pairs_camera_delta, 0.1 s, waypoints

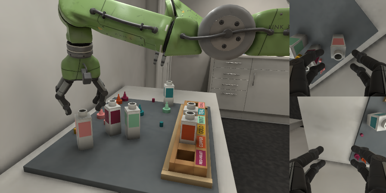R 74 -184 1050, -22 87 43, -12 41 -90, 62, tips 18 -39 147, 18 39 147, -18 39 147, -18 -39 147. L -174 23 579, -12 85 52, -91 11 -39, 62, tips 18 39 146, 18 -39 147, -18 -39 146, -18 39 147. Base. Camera 355, 2 -95 -31

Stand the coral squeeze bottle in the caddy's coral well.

R: position x=-1 y=+0 z=+0 rotation rx=-0.2 ry=+0.8 rz=+0.3 grip=-1 thumb thumb_x=+0 thumb_y=+1 thumb_z=+1 index index_x=+0 index_y=+0 index_z=+0 middle middle_x=+0 middle_y=+0 middle_z=+0 ring ring_x=+0 ring_y=+0 ring_z=+0 | L: position x=-1 y=+4 z=+2 rotation rx=+0.1 ry=-0.2 rz=+0.1 grip=+1 thumb thumb_x=+0 thumb_y=-1 thumb_z=+0 index index_x=+0 index_y=+0 index_z=+0 middle middle_x=+0 middle_y=+1 middle_z=+0 ring ring_x=+0 ring_y=-1 ring_z=+0 | base forward=+0 left=+0 turn_left=+0.0
